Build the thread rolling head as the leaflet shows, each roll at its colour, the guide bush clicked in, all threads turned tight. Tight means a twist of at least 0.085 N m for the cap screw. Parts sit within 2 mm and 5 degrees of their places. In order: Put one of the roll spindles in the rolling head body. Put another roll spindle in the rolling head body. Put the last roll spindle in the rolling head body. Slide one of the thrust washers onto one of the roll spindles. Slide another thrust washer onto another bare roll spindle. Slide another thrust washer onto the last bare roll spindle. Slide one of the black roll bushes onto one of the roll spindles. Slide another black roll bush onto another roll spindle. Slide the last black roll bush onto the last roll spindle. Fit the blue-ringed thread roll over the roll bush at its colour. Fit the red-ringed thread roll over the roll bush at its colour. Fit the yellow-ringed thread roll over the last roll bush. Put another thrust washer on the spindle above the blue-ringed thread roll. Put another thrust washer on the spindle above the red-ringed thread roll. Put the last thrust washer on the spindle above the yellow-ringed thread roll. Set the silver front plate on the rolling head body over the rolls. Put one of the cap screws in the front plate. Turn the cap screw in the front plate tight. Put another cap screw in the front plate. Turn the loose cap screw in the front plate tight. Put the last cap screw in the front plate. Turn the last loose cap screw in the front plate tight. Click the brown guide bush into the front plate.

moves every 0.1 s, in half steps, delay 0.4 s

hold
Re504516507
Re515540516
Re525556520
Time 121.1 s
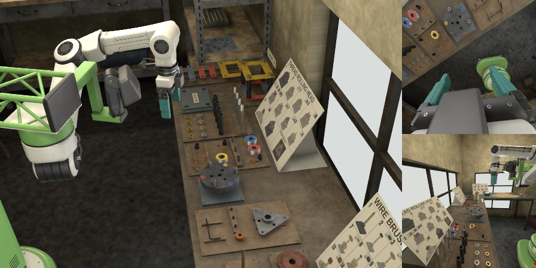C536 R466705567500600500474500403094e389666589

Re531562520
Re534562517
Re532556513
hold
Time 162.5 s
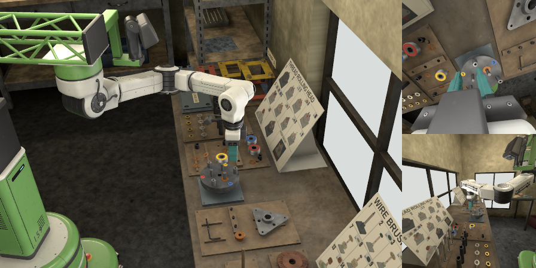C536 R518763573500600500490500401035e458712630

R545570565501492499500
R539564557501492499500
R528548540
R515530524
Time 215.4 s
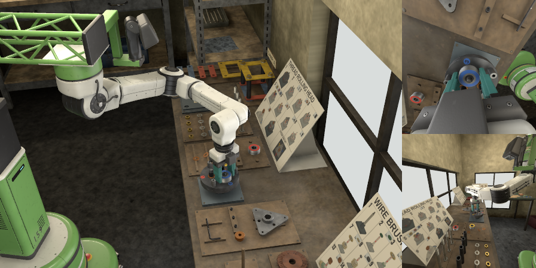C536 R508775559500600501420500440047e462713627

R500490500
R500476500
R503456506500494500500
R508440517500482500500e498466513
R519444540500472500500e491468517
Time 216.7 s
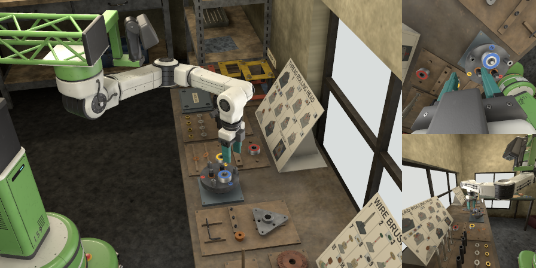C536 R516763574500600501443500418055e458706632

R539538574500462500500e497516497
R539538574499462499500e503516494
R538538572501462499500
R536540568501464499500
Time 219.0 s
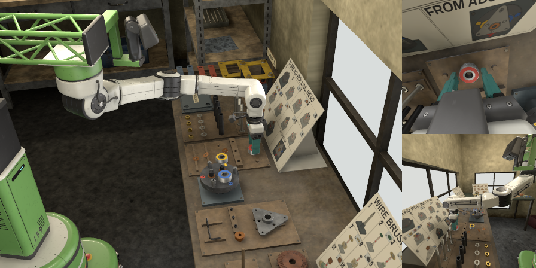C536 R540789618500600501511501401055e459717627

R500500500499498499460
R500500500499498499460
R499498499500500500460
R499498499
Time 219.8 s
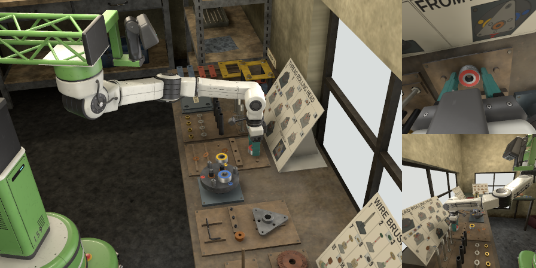C536 R540792618500600500512500401052e459719627

R499466499500500500490e499478510
R489442486503500500500e491470520
R473428467504500501500e481468527
R458426449506500500500e476472530
R447438435507500501500e477476525
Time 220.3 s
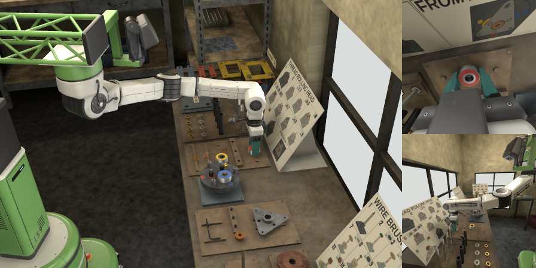C536 R540791618500600500512500401048e459718627

R440450425507500501500e484480518
R437456419506500503500e490482513
R436462417506500503500e496486507
R434468416507500501500e503490500
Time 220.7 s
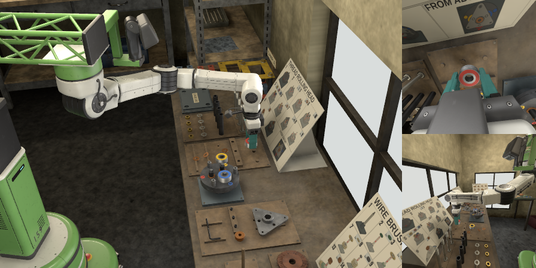C536 R535778612500600503512503401048e455712632

R434472416507500501500e509496494
R433474415507500501500e516496490
R434480413506500503500e524492485
R433484415507500501500e534470480
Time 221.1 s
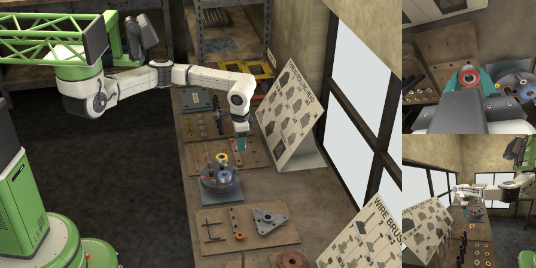C536 R522769596499600508512508401048e453708635

R437494419507500501500e538474476
R443504427504500501500e536494471
R461514449e523510478
R478516472
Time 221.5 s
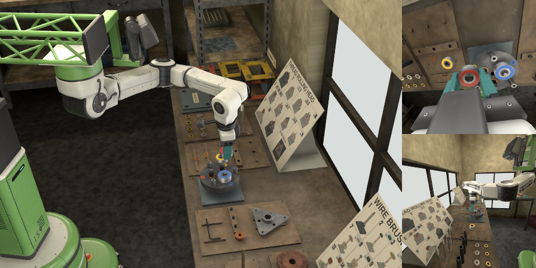C536 R508764578499599514511514402048e456707633

R492510489
hold
hold
hold
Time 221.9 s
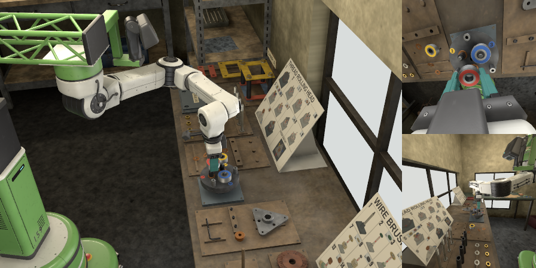C536 R497765564498598517511517402048e462704629

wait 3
R500502500
R500506500
R500510500
R499510499501500499500
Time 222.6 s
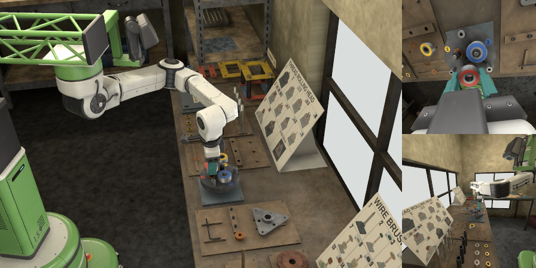C536 R496766563498599517512517402048e463705628

R499508499
R500508500
R500504503
R499502504
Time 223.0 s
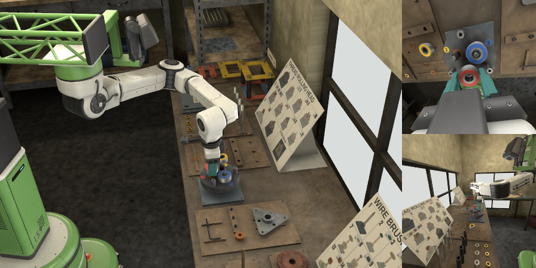C536 R496768563498599517511517402048e462706628

R499498504497500500500
R499498504493500499500
R500498503487500498500
R500500503480500497500
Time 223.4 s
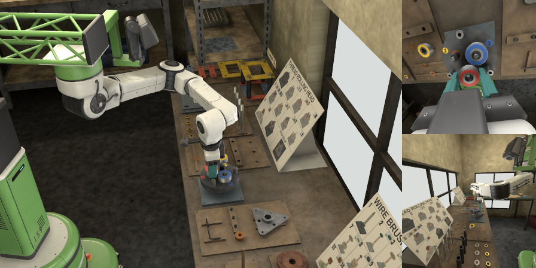C536 R496770563499598517512517402048e462707628

R500502500479500498500
R499502499482500498500
R500504497
R499506499
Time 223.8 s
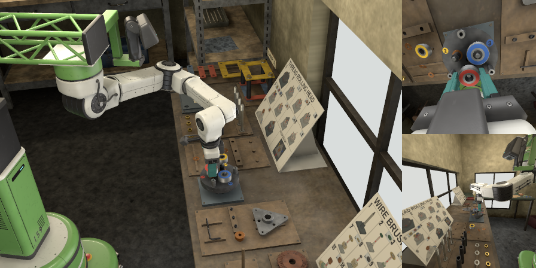C536 R496770564499599511512511401048e459709630

R499508499500500500500
R500510500
R500510500
R500510500
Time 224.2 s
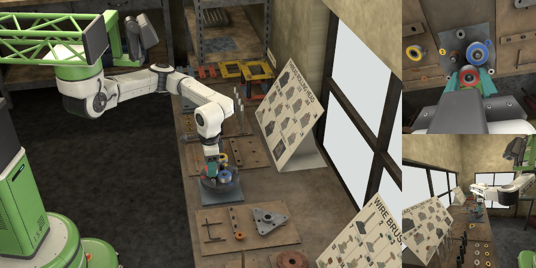C536 R496771564500600500512500401048e453713634

R500508500
R500506500
hold
hold
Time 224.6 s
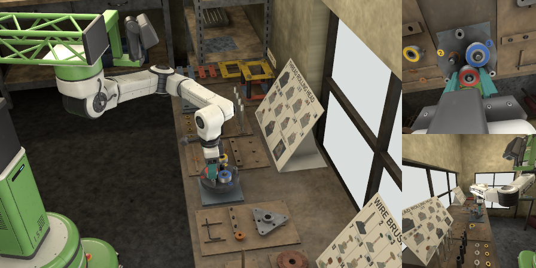C536 R496773564500600500512500401048e452714634

R499500499500500500510
R499500499500500500508
hold
R500500500
hold
R500500500
R500496500
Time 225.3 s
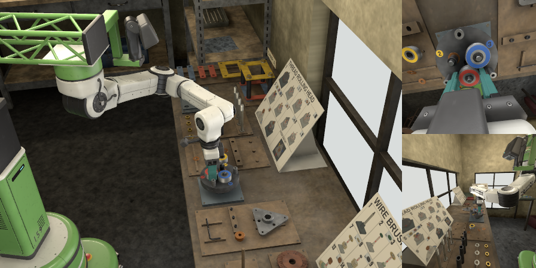C536 R496774564500600500512500401048e452715633

R500484500
R500468500500498500500
R500452506500488500500e503470509
R503446514500476500500
R508454534500468500500
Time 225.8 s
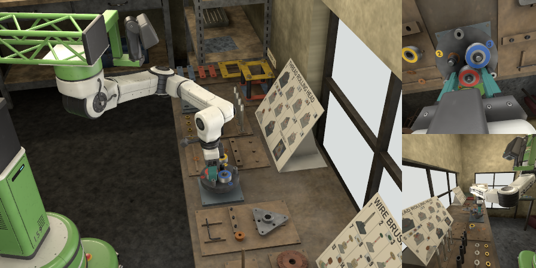C536 R496774564500600500512500401056e452714633

R512474550500466500500
R514494560500464500500
R514512560500464500500
R515522558500464500500
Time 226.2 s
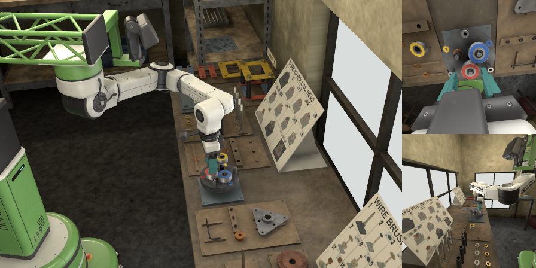C536 R496766565500600500520500402056e453710635

R515528558500464500500e469510514
R514532557500464500500
R512534555500464500500
R512536552500464500500
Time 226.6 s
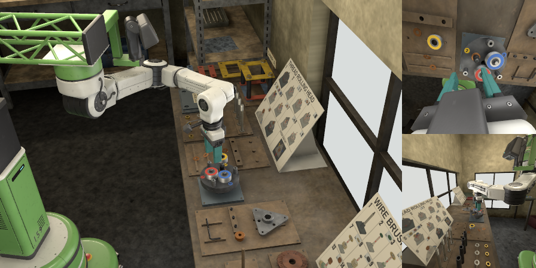C536 R499764576500600500544500410056e446710639

R512538552500464500500
R512540550500464500500
R511538548500464500500
R511538545501466499500e484514501
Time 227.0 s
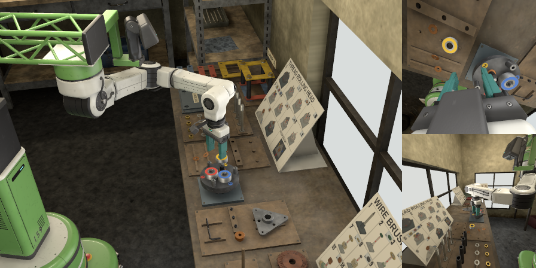C536 R502770588500600500566500425056e439713641

R510536541501472499500
R508530531500484500500
R505522520
R501512510
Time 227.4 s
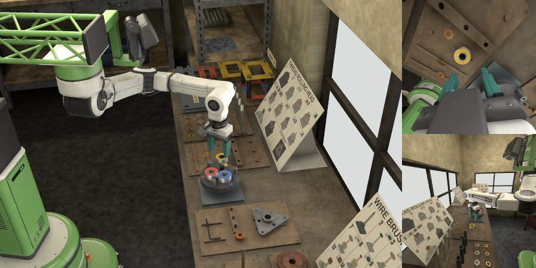C536 R505778598499600500583500445056e435719642

hold
R500498500
hold
hold
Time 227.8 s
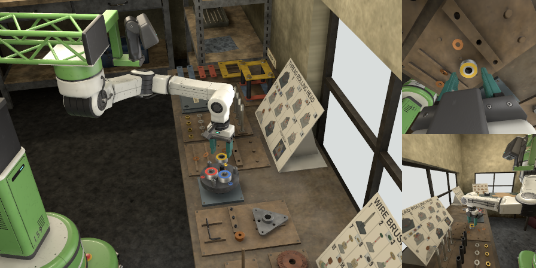C536 R507785605500600500590500456056e433721642

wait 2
R500510500
R500520500
R501526499
R501526499
R499520499
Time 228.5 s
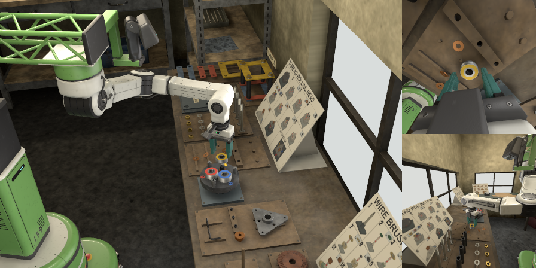C536 R507785606500600500590500456056e432721642

R497512500
hold
hold
R500500500500500500460
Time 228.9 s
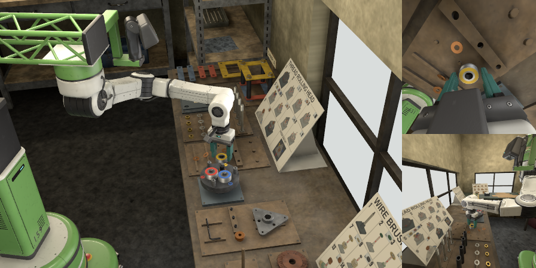C536 R507790605500600500590500456056e432724641

R500500500500500500460
R500500500500500500460
R500498500500500500460
R500498500500500500490
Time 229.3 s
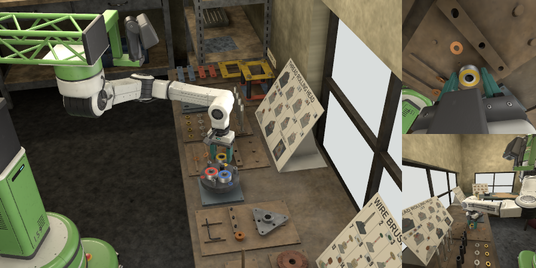C536 R506792606500600500590500456056e432725640

R500498500500500500490
R500496500500500500490
R500482500
R500464497501500501500
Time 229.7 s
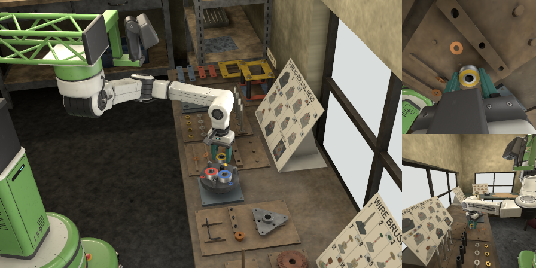C536 R507792606500600500590500456047e432725640

R499438482504498504500e523464506
R500418460504496507500e540456500
R500412441504496510500e555456491
R499422425504498513500e565462481
R501434412506498511500e575464471
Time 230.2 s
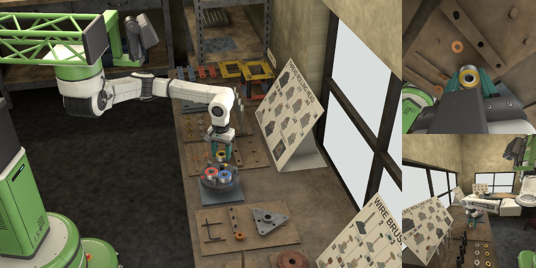C536 R506787605499600500590501456047e432723641

R499444405506496511500e579450467
R501462404504496510500e578456460
R501480412504498510500e570466457
R500502438501498507500e550472468
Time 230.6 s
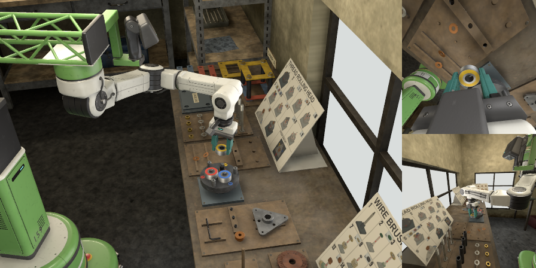C536 R506771592492600504590509458047e443715639

R500512469e524482485
R500512489
R500504497
hold
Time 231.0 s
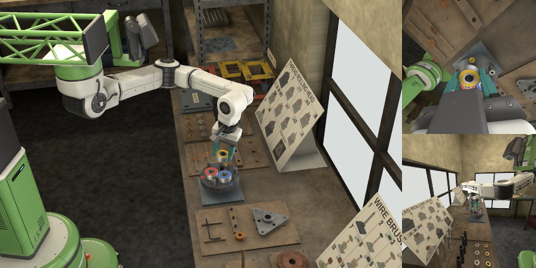C536 R507764573484599507590517461047e459706631

hold
hold
hold
hold
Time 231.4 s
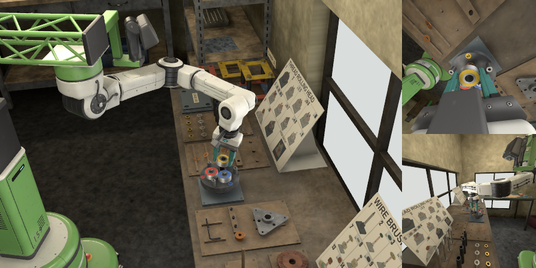C536 R507766571484598507591518461047e462704629

R500500500
R499504499
R499510499
R499510499
R500510500
R500508500
R499506501
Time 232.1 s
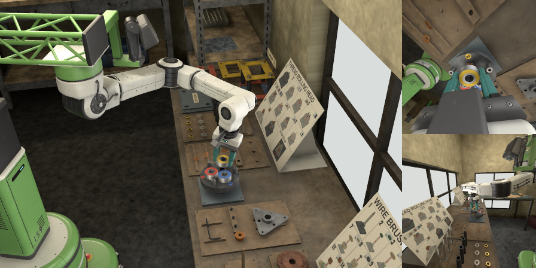C536 R507767571484598507591517461047e462705629

hold
R496498501499500499500
R496498501497500494500
R496498501496500487500
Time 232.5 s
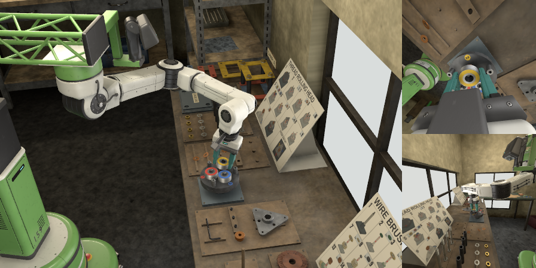C536 R507769571484598507591517461047e462706629

R497500500493500482500
R497502500492500480500
R500502500493500484500
R501504499494500491500
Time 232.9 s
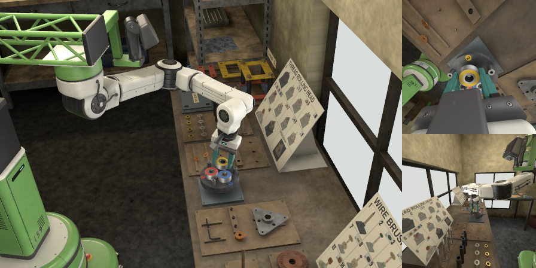C536 R506770571487599505591514461047e460707630

R501506499
R501508499
R500508500
R500508500
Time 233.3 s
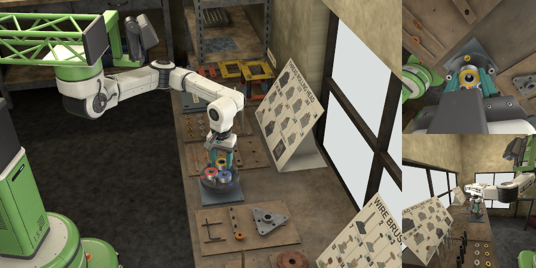C536 R506771571499600501592501461047e454709634

R500510500
R500510500
R500508500
R500502500501500499500
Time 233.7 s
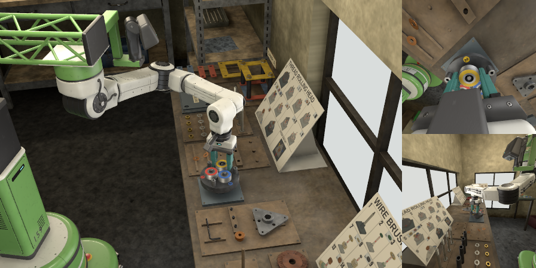C536 R506773571499600499592500461047e453711634

hold
hold
R499500499500500500510
R499500499500500500508
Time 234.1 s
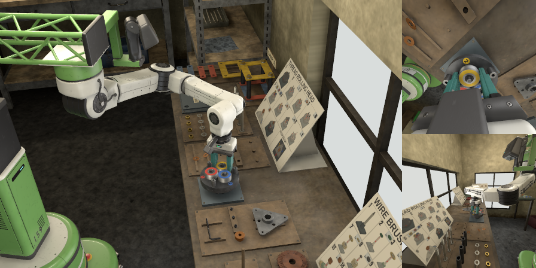C536 R506775571499600500592500461047e453712634

hold
hold
hold
hold
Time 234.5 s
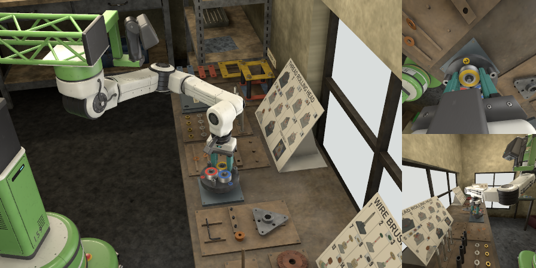C536 R506775571500600500592500461047e453712634

R500496500
R500482500e503482503
R499466501
R494448508500504500500
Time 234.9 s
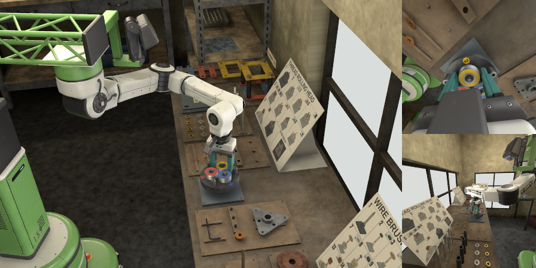C536 R506775571500600500592500461055e453712634

R487444521500508500479
R470468546500514500500
R451504570500518500500
R444534583500522500500e405508549
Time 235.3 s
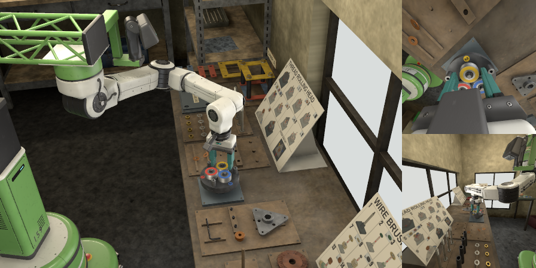C536 R506770571500600500592500460055e453709634

R443548584500522500500e403510542
R444556583501522501500e406514533
R446560579501522501500e408518526
R451562573500522500500e415514519
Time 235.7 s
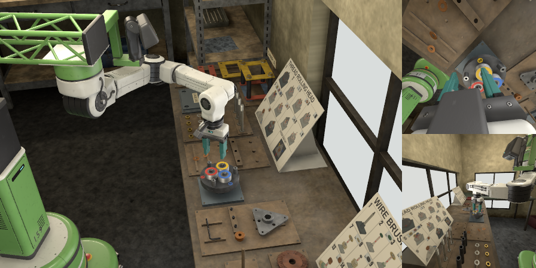C536 R499766582500600500587500451054e444706641

R456560566500520500500
R469546548
R480528528
R491514511
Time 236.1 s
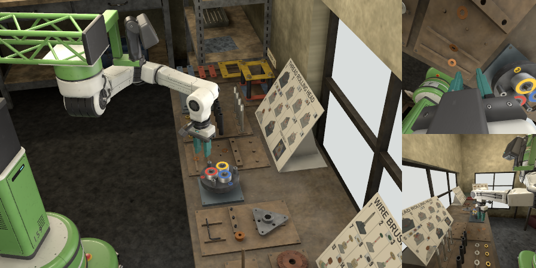C536 R487778599500600500578500437034e425709648

hold
hold
hold
R500498500500502500500
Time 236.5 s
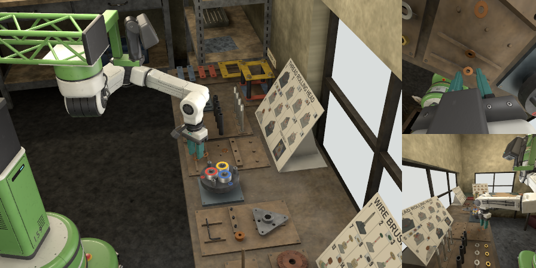C536 R481787607500600500573500432034e413712650

hold
R499500501500500500500
hold
R500500500
R500506500
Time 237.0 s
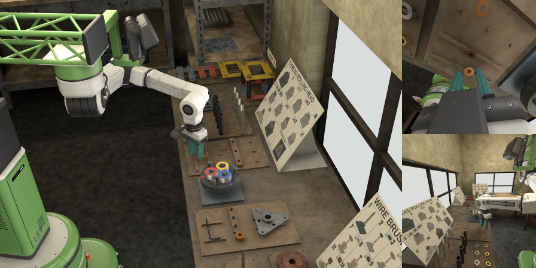C536 R481787608500600500573500431034e412712650

R500518500
R499522499
R499518499
R500510500
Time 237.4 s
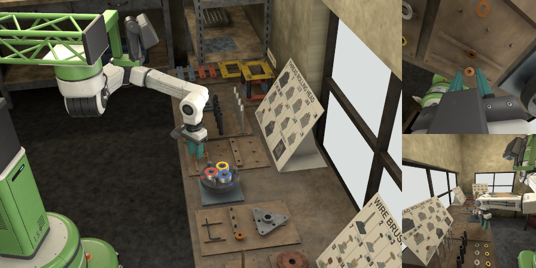C536 R481787608500600500573500432034e412712650

R500504500
hold
R500502500500500500467
hold
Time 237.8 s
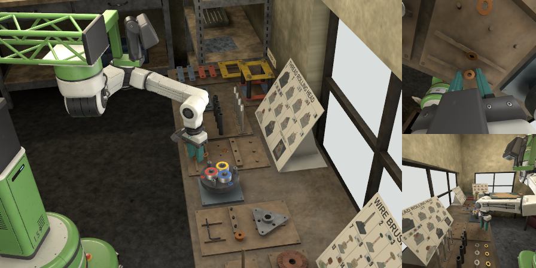C536 R481791608500600500573500432034e412714649

hold
hold
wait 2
R500500500
R500488500
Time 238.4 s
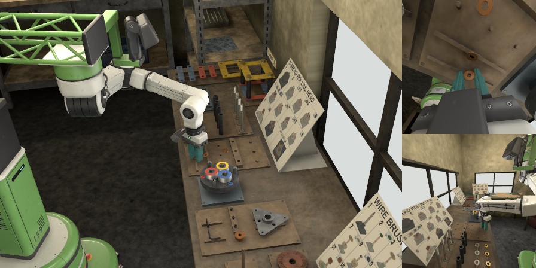C536 R481791608500600500573500432026e412714649

R500470497
R507444487
R514426475e530460504
R526424452e554458500
R534432432
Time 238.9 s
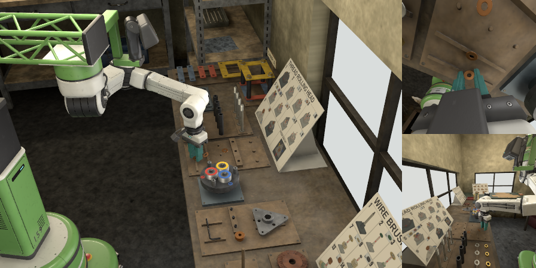C536 R481790608500600500573500432025e412714649

R542446420
R546458416
R549470413
R549476410
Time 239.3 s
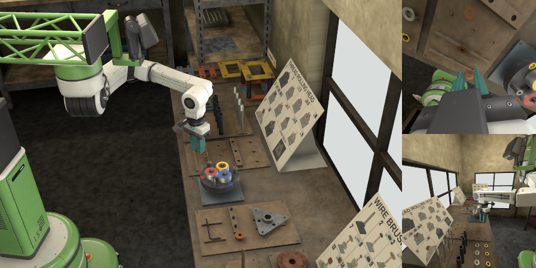C536 R485775601500600500573500432025e418707650

R547482408e597496450
R549490410e592494446
R546498416
R540504424
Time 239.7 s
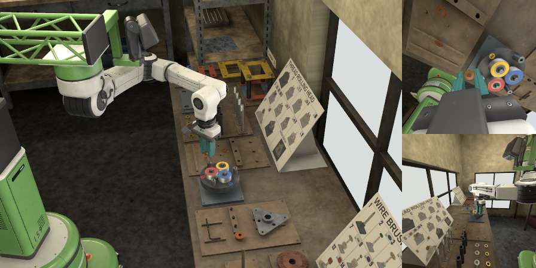C536 R495767583500600500573500432025e437705645

R527508445
R517510469
R507508487
hold
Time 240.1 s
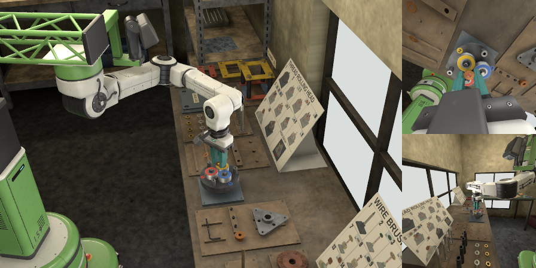C536 R504766565499600500573501432025e456705634

hold
hold
hold
hold
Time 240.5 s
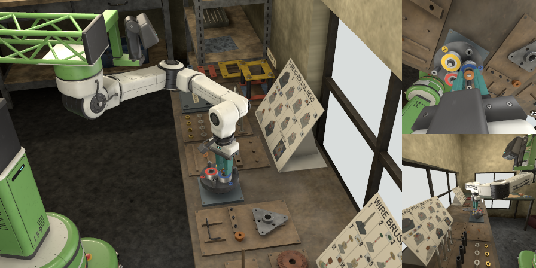C536 R508768559500600500573500432025e462706628

hold
R500500500
R500502500
R500506500
R500510500
R500512500
R500512500
R500510500
R500508500
